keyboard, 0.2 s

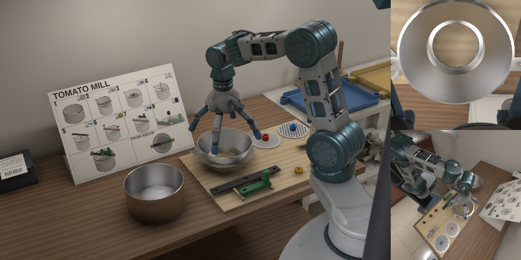R 48 740 1191, 0 100 0, -95 0 32, 160, tips 0 -107 149, 107 0 149, 0 107 149, -107 0 149. Camera 861, -3 52 85, 100 6 0

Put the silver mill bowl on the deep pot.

> f21
